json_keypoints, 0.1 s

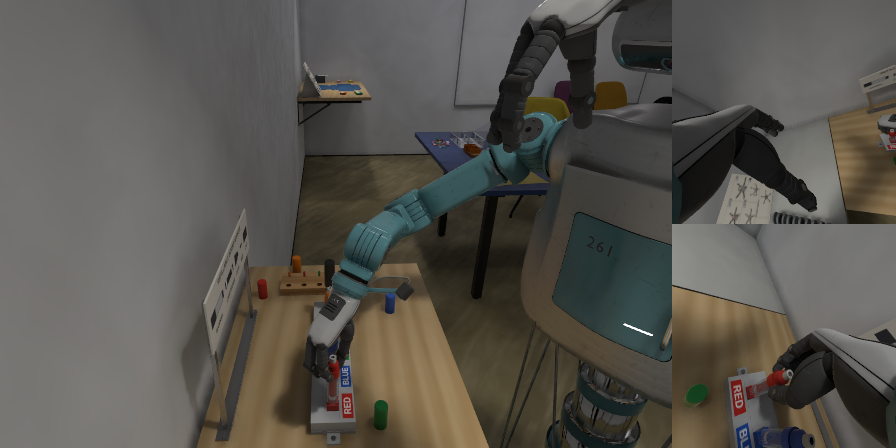R 549 -227 922, -1 0 -100, 98 21 -1, 17, tips 14 28 124, 24 59 125, 6 59 125. L 472 27 1383, 0 0 -100, -100 0 0, 96, tips 15 12 123, 21 -106 124, 4 -106 125. Base. Camera 834 252 1465, -48 -77 -43, -85 53 -1
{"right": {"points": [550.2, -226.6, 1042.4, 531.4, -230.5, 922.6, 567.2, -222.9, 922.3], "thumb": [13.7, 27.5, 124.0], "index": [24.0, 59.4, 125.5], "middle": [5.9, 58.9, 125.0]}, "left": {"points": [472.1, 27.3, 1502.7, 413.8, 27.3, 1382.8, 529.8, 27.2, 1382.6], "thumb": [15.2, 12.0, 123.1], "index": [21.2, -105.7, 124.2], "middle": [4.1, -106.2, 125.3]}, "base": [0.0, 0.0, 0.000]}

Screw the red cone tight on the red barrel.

{"right": {"points": [549.4, -226.5, 1042.4, 539.0, -223.7, 922.4, 559.8, -229.7, 922.4], "thumb": [16.9, 42.1, 120.0], "index": [22.2, 50.7, 122.4], "middle": [5.6, 53.1, 122.5]}, "left": {"points": [472.0, 27.5, 1502.8, 413.8, 27.5, 1382.9, 529.8, 27.5, 1382.7]}, "base": [-0.2, -0.1, 0.000]}
